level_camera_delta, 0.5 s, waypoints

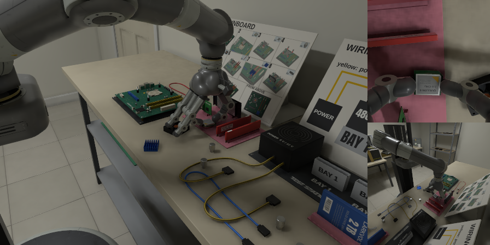R 63 417 771, -5 100 -2, -91 -5 -41, 31, tips 0 -29 158, 30 114 166, 0 25 160, -30 114 166. Camera 434, -1 47 88, 100 2 0

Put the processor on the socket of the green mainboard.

R495455506500503500497t500501500i500505496m500498499r500505496
